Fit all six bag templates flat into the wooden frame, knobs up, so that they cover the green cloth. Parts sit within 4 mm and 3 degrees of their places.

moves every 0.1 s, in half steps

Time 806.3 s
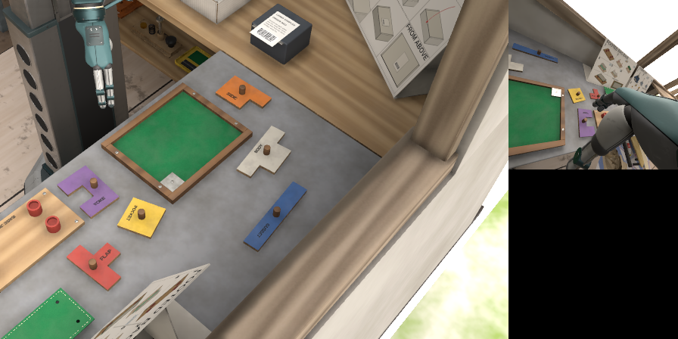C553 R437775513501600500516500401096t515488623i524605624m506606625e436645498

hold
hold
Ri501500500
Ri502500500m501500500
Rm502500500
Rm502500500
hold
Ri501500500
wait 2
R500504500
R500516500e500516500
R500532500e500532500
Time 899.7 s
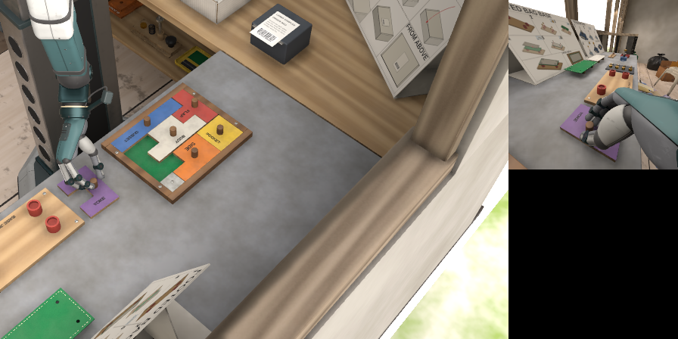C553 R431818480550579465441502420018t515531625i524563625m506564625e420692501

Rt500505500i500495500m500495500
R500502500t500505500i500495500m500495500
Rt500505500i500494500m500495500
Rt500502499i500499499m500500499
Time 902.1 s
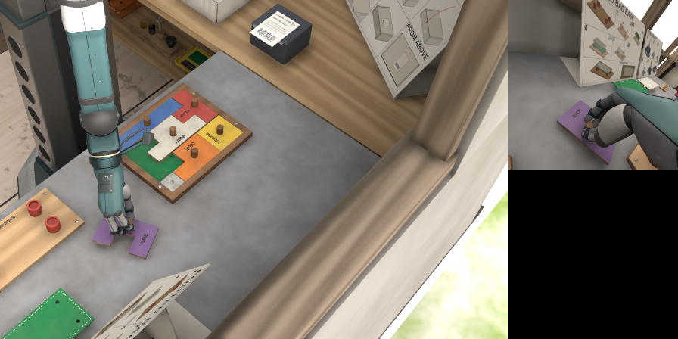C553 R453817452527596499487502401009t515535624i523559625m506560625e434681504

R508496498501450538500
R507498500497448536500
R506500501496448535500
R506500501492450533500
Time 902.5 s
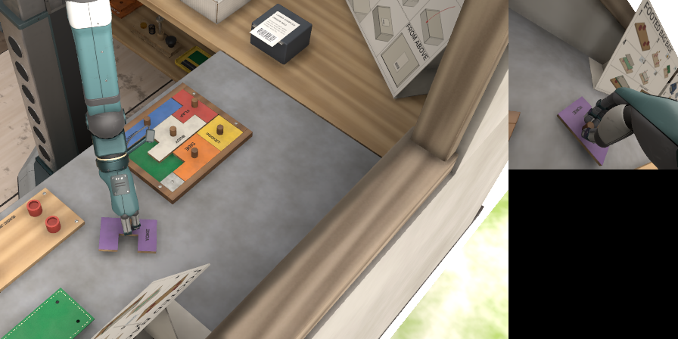C553 R453817452496600501530503405009t515535624i523559625m506560625e436680505

R508500502488450532500
R507500504485448533500
R505502508482450531500
R505502508477452531500
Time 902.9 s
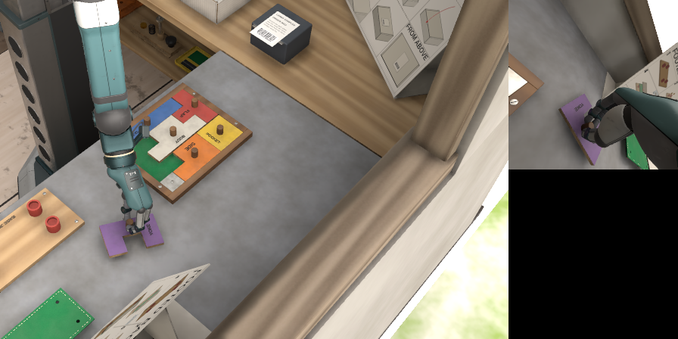C553 R453817452475595482563503422009t515535624i523559625m506560625e439680505

R503504507473454530500
R502504508469458528500
R500506507472466523500
R500510504478476517500
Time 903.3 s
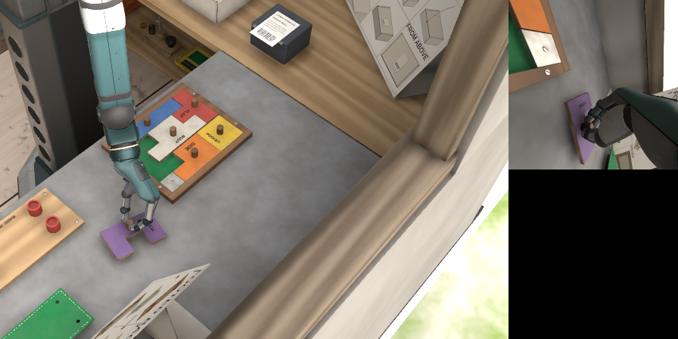C553 R454817453466582455582503443009t515535624i523559625m506560625e441683506

R500512504488488509500
R500510500495496504500t500503499i500498500
R500506500t500501500i500499500m500499500
R500502500500500500500t500499500i500501500m500501500
Rt500497500i500504500m500503500
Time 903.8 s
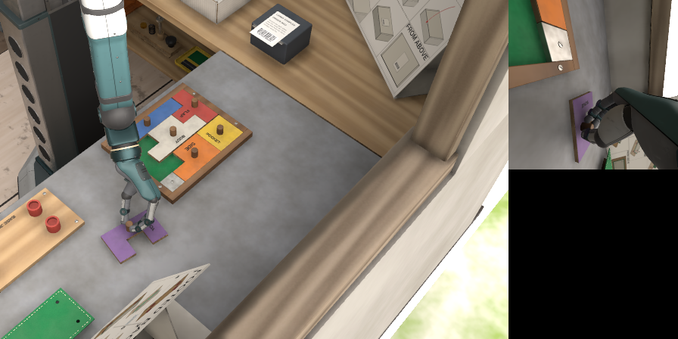C553 R454819453465579450584503446011t515534624i524559625m506561626e441687505

Rt500495500i500506500m500505500
R500500500t500493500i500509500m500507500
Ri500509500m500504500
Rt500497500i500508500
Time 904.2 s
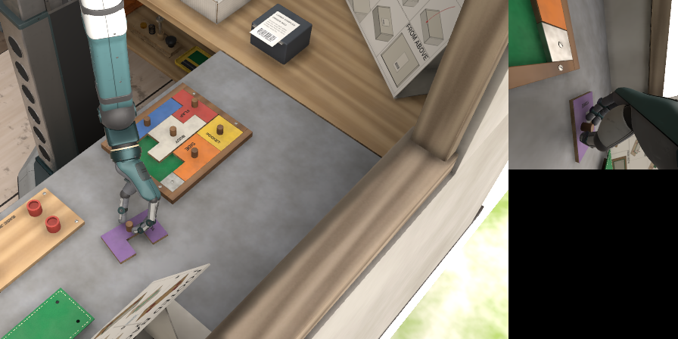C553 R454819453465580450584503446023t515528624i523565625m506567626e441687505

hold
Ri501503501
R500498500501502498500i501499501
R499496497510510492500i500497500
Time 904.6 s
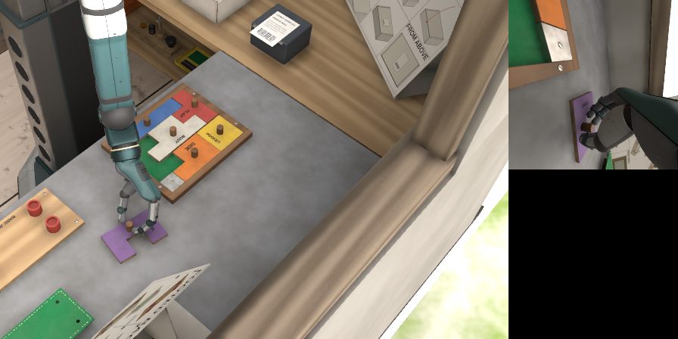C553 R454819453466580451584503446028t515526624i524571626m506567626e441687505

R499494495521520485500i500496500
R498492492529534475500
R498492492533546468500
R495494492533554464500
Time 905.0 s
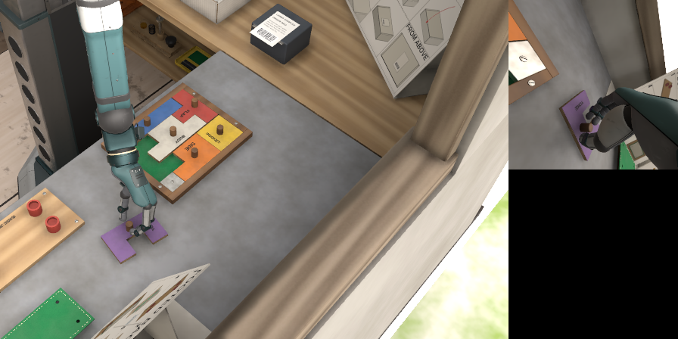C553 R454818452472593476569502427026t515526624i524567626m506567626e439682505

R495496492528560461500
R494498494522562459500
R493498496516562461500
R492500498511562458500
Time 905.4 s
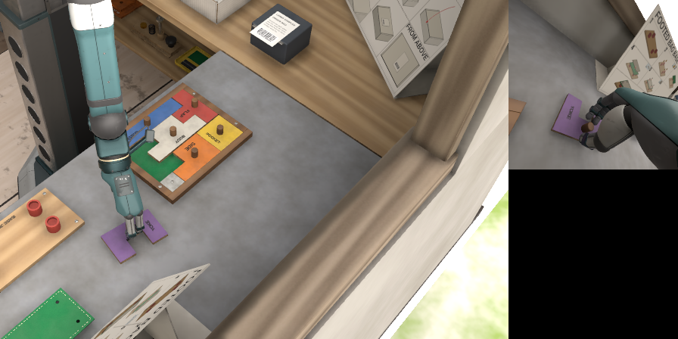C553 R453818452496600501529502404026t515526624i524567626m506567626e436681505

R493500500507564457500
R492502502502562454500
R492502502495560453500
R490504506491556453500
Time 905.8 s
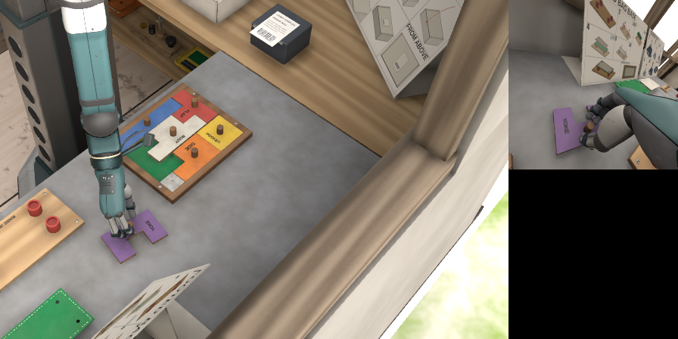C553 R453818452531595497482502402026t515526624i524567626m506567626e434682504

R491504507485550454500
R494504506484538460500
R495504504487526471500
R496502502493514484500
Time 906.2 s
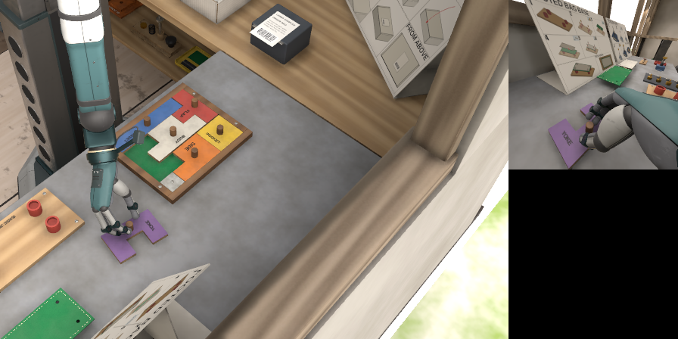C553 R453818452553581476455503411026t515526624i524567626m506567626e433689503

R499502502497504493500
R500500500
hold
R500500500500500500500
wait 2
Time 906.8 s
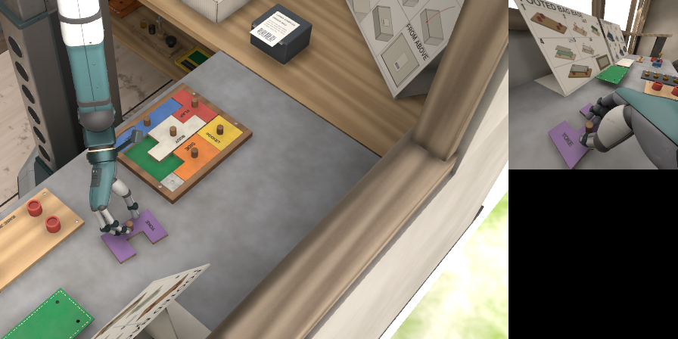C553 R453818452555579473453503412026t515526624i524567626m506567626e433690503

R497500498
R495502497t500505500i500494500m500495500
hold
R498502499500500500500t500505500i500493500m500495500
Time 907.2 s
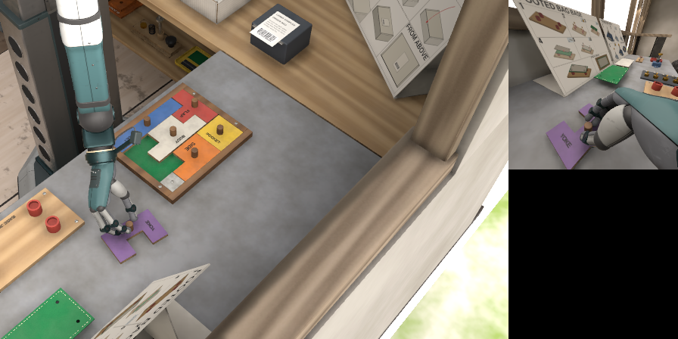C553 R452818452555579473453503412019t515530624i524563626m506564626e432690503

Rt500504500m500495500
R499502502t500504500i500493500m500495500
R499502502t500505500i500493500m500494500
Rt500500499i499498499m500494500
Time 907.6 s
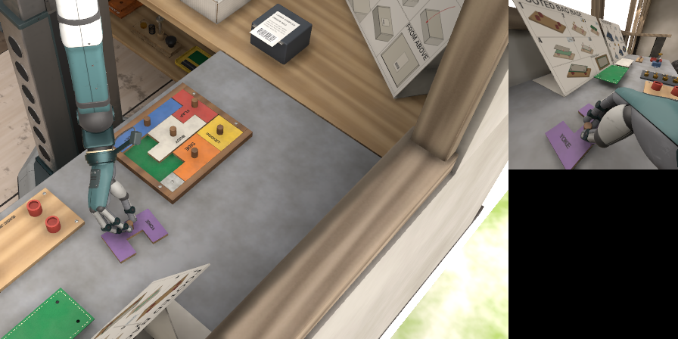C553 R452818452555579473453503412010t515532625i525557627m506558626e432690503

Rt500504498i499497498m500499498
Rt501507498i499497498m500499498
R500496500t501507499m500500499
R501492498501498503500t500505499
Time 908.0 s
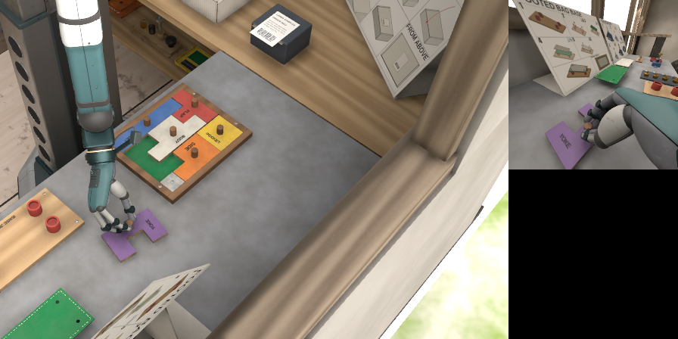C553 R452818452554580473453503412010t515533625i524557626m506558625e432690503

R502490497505488515500
R505490496512478526500
R506492494515468534500
R506492494513458540500
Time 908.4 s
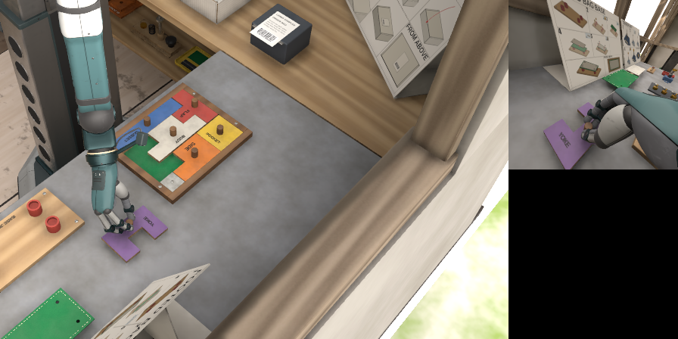C553 R452817452540591490471502404010t515533624i524557626m506558625e433684503

R505494496510454541500t501505499
R508496495507450539500
R508498498503448539500t501505499
R508498498499448537500
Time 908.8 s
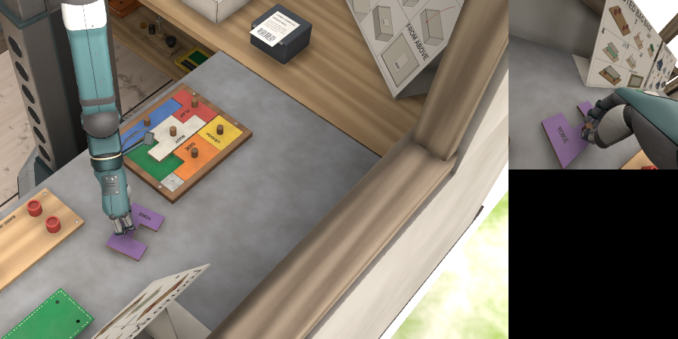C553 R452817452511599503508502400009t515533624i524557626m506558625e434680504

R507498500496448535500
R506498501493448535500
R507500504489448533500
R507502504485448533500
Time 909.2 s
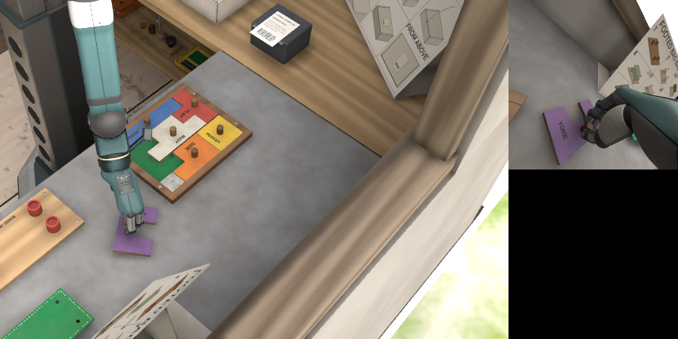C553 R453817452485599495546502411009t515534624i524557626m506558625e437680505

R506502506481448533500
R505502508477450531500
R504504509473454530500
R502504508471456529500
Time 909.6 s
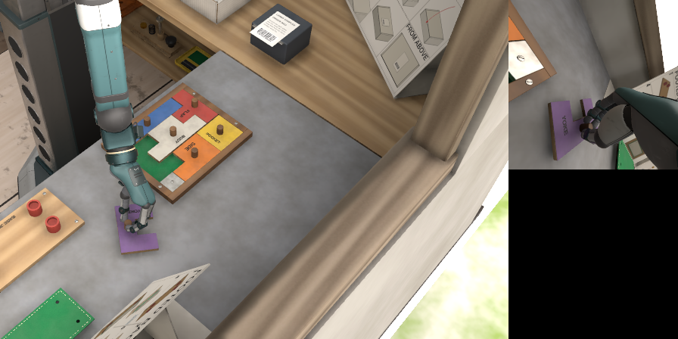C553 R453817452469589468574502433009t515534624i524557625m506559626e439681505

R500506507473464526500
R500508504475474518500m500497499
R501512503485486510500
R500512500t500504499i499498500m500498499
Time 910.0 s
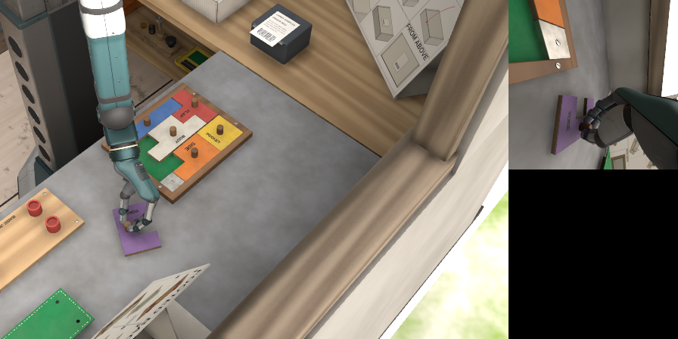C553 R453818452465579450584503446009t515533624i524556625m506559626e441686505

Rt500501500i500499500m500499500
Rt500499500i500501500m500501500
Rt500497500i500504500m500503500
Rt500495500i500506500m500505500
Rt500492500i501512500m500508499
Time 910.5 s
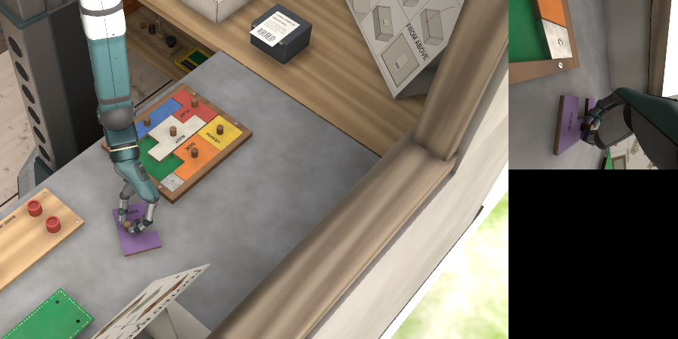C553 R453819452465579450584503446015t515530625i524558625m506562626e441687505

Rt500496500i500513500
Ri500512500m500503500
Ri500508500
hold
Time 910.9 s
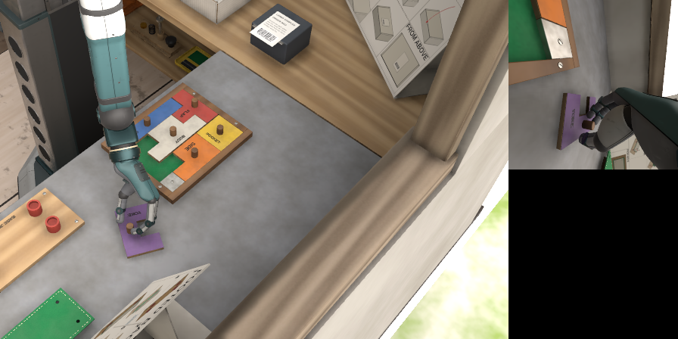C553 R453819452465579450584503446028t515526625i524571625m506568626e441687505

Ri500502501
R500500500i500499501
R500498500501502498500i500495501
R499494497511510493500i500495500
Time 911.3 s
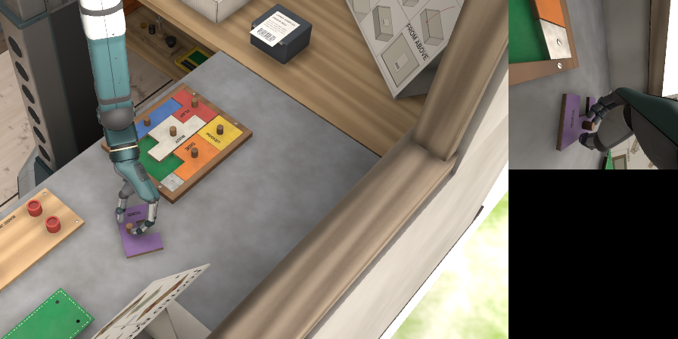C553 R453819452466581452583502444028t515526625i524570626m506567626e441687505

R499492495521522485500i500496500
R497492493530536474500
R498494492533544468500
R500496493526542471500
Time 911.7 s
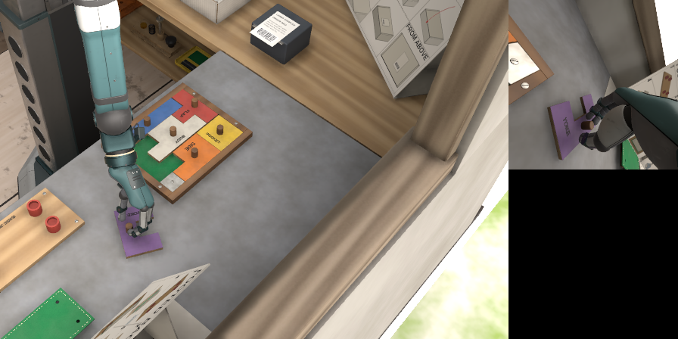C553 R453818452473594479565502424026t515526625i524567626m506567626e439682505

R498498496517532480500
R498498499509518489500
hold
R500500500501502498500
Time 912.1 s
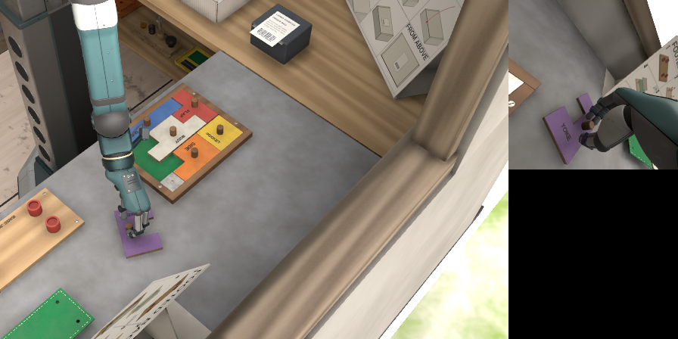C553 R453818452478597488556502417026t515526625i524567626m506567626e438681505

hold
hold
R499500495501504498500
R498500492505508496500
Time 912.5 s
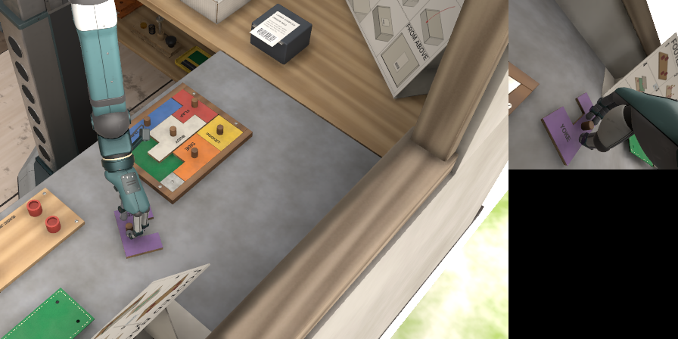C553 R453818451480597490554502416026t515526625i524567626m506567626e438681505

R498500492506510494500
R498500492504510493500t500506500i500494500m500494500
R499500495502508497500
Rt500505500i500493500m500494500
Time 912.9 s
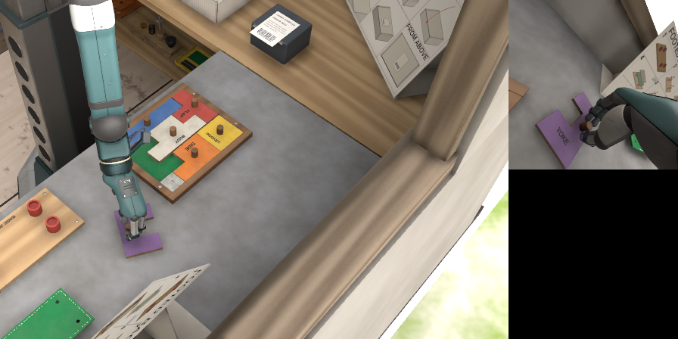C553 R453818450482598494549503413016t515531625i524562626m506562626e437681505

R500500500500500500500t500503499i500497499m500498499
Rt500505499i500496499m500497499
Rt500505499m500497499
hold
R500502500i499497499
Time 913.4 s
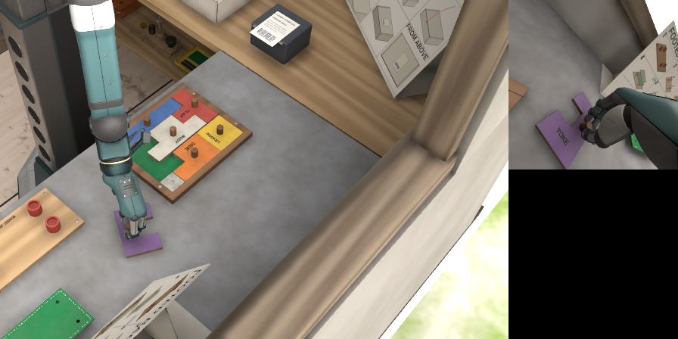C553 R453818450482598494549503413011t515534624i524560626m506559625e437681505

Ri499496499m500499500
hold
R500500500499498502500t501504499
R503494502496490507500
R506486506492478514500
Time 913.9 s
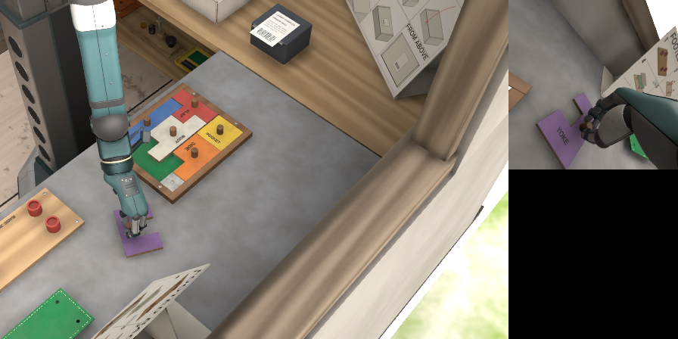C553 R453818450481598492552503414010t515534624i524560626m506558625e437681505

R507482509486468520500
R507486511482464522500
R504498505488476516500
R499512497
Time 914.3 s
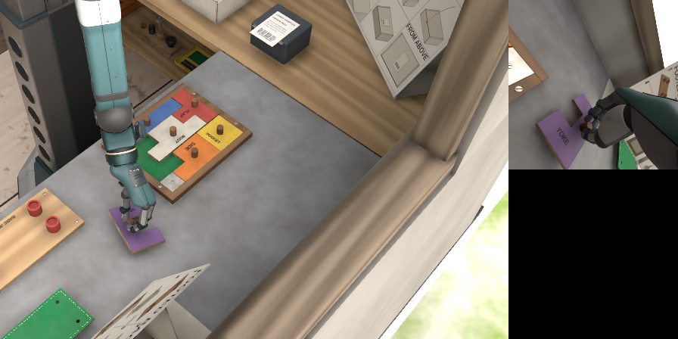C553 R454815451471593476569503428009t515534624i524560626m506558625e439679505

R496518495
R495516497
R497504501495494504500
R501490505488484509500
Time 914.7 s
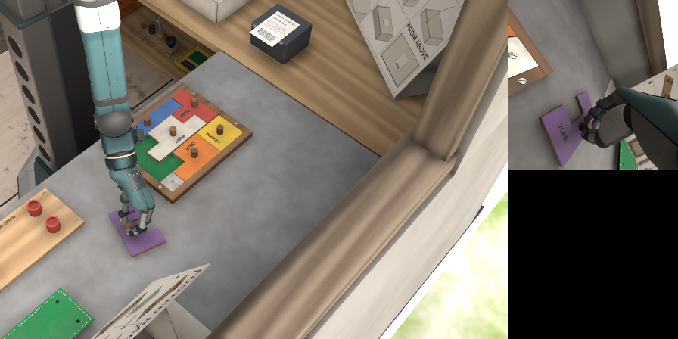C553 R453817451469591472572503430010t515534624i524560626m506558625e439682505

R506484510481476517500
R506486510477472519500
R501498505486482512500
R498512499
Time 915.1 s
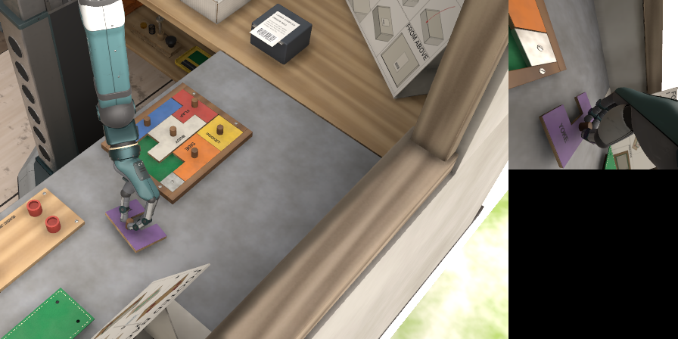C553 R454815452466583457581503442010t515534624i524559626m506558625e441682506

R497518493499500502500
R496518495
R498510496
hold
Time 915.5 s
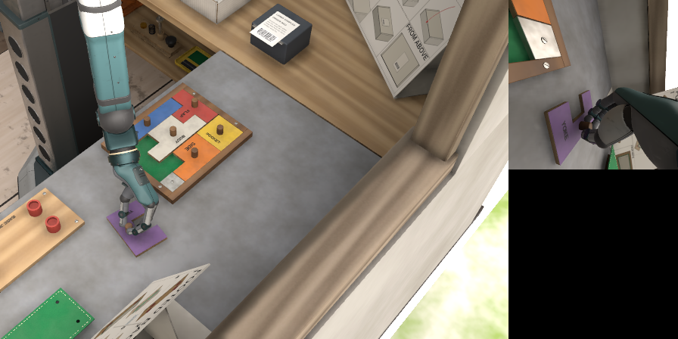C553 R453818450466583456581503442010t515534624i524559626m506558625e440685505

hold
R499498502499498502500
R499494502495496504500
R501490505489490507500
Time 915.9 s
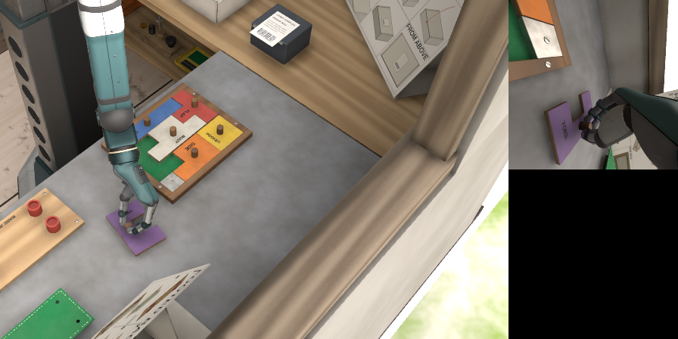C553 R453817451465581453583503444010t515534624i524560626m506558625e440685505

R502488508484486511500
R501498503489490507500
R498510499t502503499m500499499
R498512496
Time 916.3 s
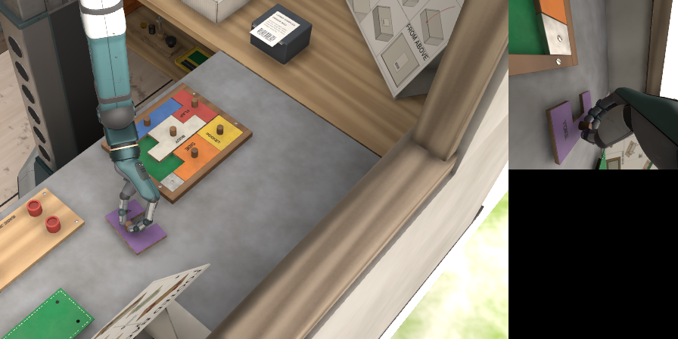C553 R453817451465577446586503448010t516533624i524559626m506558625e441686505

R498510496500500500500
R498506499
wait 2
Rt500503499i500498499
Rt500501500i500499500
Rt500499500i500501500m500501500
Rt500497500i500503500m500503500
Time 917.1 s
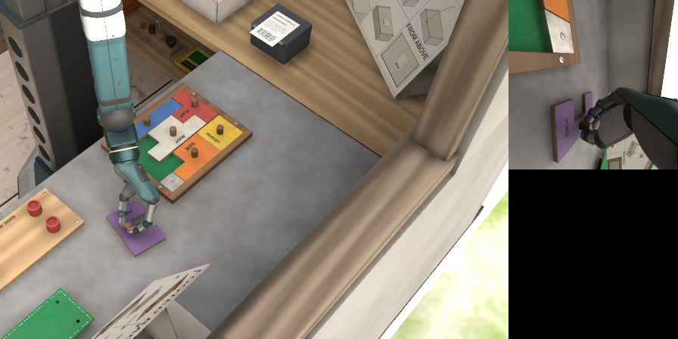C553 R453818451465576446586503448012t516532624i524560626m506558624e441688505

Rt500495500i500505500m500505500
Rt500494500i500508500m500508501
Rt500496500i500505500
hold
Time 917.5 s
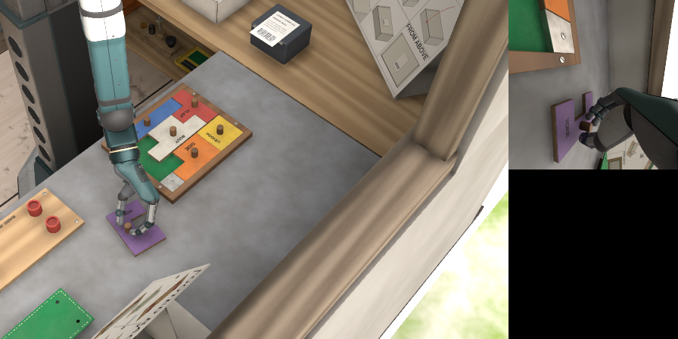C553 R453818451465576446586503448025t516526624i524567625m506566625e441688505

hold
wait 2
R498498499499502497500
R498498499496504495500t500506500i500495500m500495500
hold
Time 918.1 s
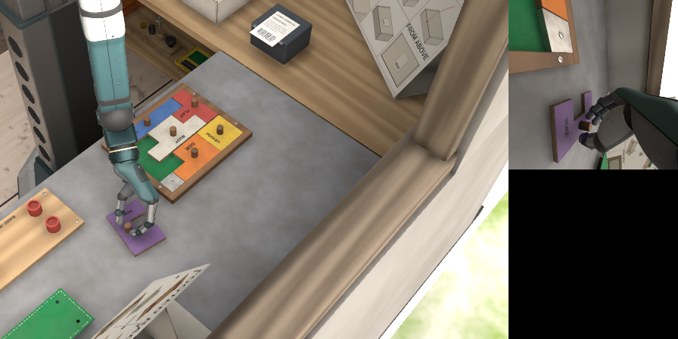C553 R453818451465577446585502447026t516526624i524567625m506567625e441688505

Ri500495500m500495500
R500502500t499504500i500495500m500495500
Rt499504500i500495500m500495500
Rt500504500i500494500m500495500
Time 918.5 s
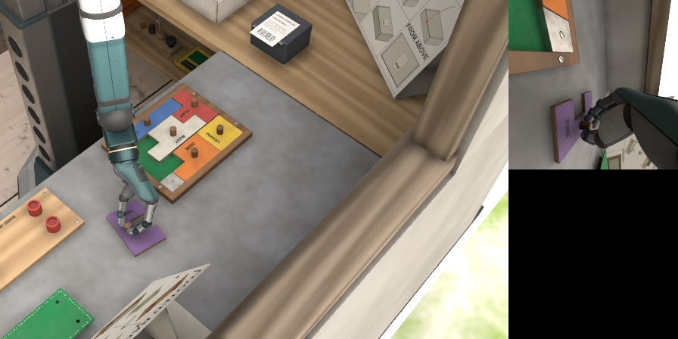C553 R453818451465576445585500447013t515532624i524561626m506560625e441689505

Rt500499500i499500500m500495500
Rt500503499i499497499m500499499
Rt501508498i499496499m500498499
Rt501513496i499494498m500497498
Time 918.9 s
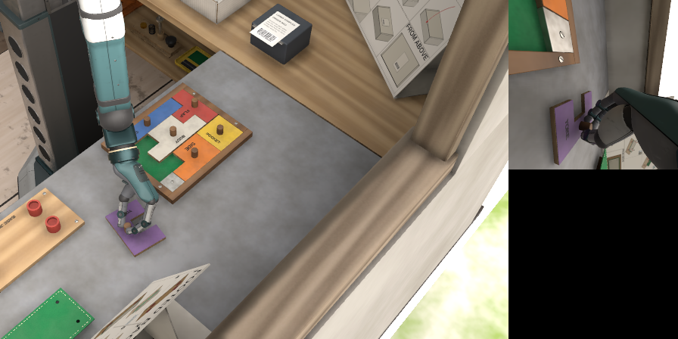C553 R453818451465576445585500447010t515533625i524559626m506557625e441688505

R500498500t501511497
R499482502
R500464507
R504448528500498500500
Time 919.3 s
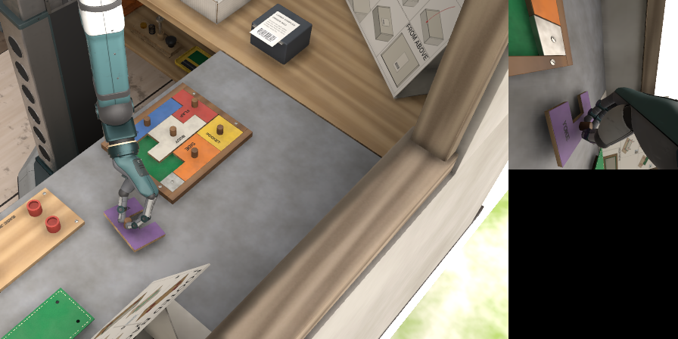C553 R453813452466576445585500447008t514534624i524559626m507557625e441684505

R508440553500494500500i499494498
R510450581499492502500t502510497i499493498m499496498
R514466601499488502500t502511497
R515484611501486503500t502512497i498492498m500495498
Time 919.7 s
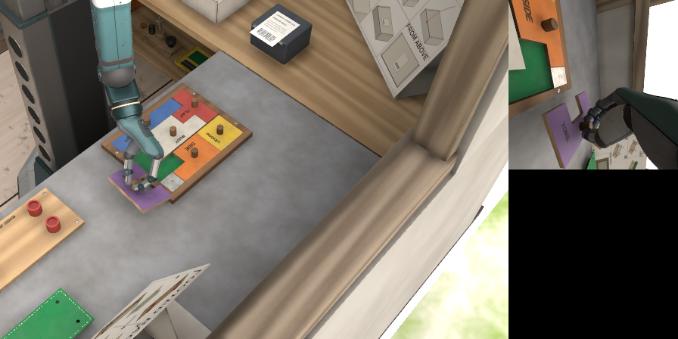C553 R456803471469576442589501454007t514535624i525559626m506556625e445673509

R514500613501486503500i498492497m500496498
R513516610499484502500t502510497i498491497
R512528600500484500500
R508534568500490500500
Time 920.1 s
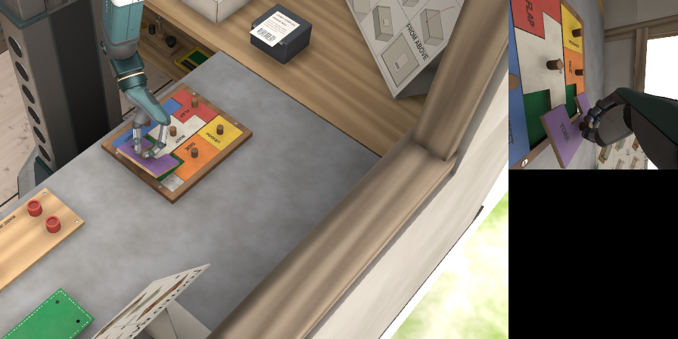C553 R458807494475576440593502464007t515535624i525559626m506555624e453678511

R505534535500494500500
R503522514
hold
hold
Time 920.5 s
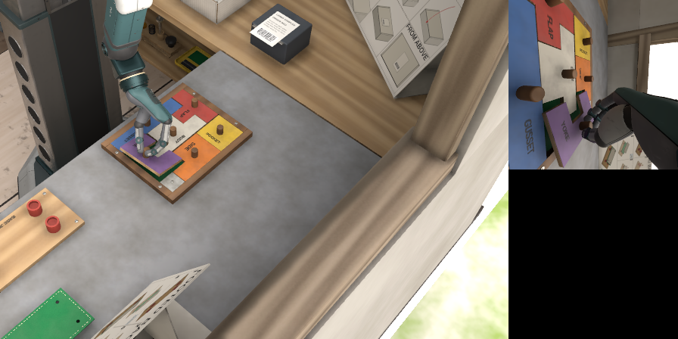C553 R459811496476576439594501465007t515535624i525559626m506555624e456684512

R500502500
hold
hold
R500498500504502500500m500498499
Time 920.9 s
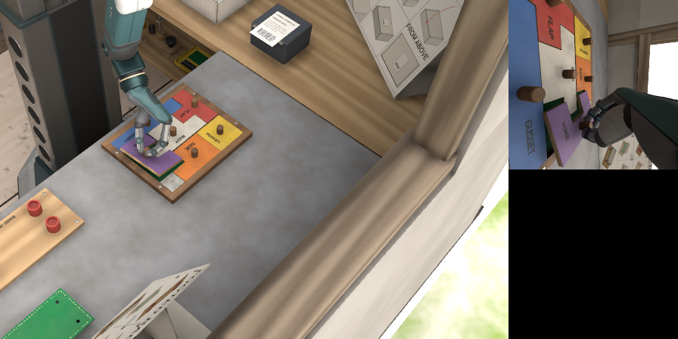C553 R459811496476576439594501465007t515535624i525559626m506555624e456684512

R503496499508504498500
R503498499511506497500
R503498499514508497500
R504496498511508497500
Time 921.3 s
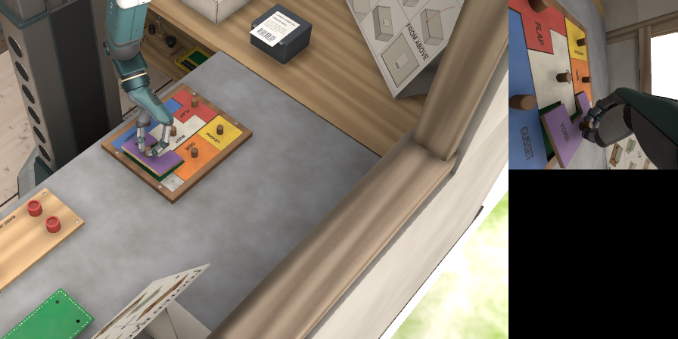C553 R459811496475581448592503461007t515535624i525559626m506555625e456680512

R501498498508506498500
R499502497505504499500
R499506497
R497510498
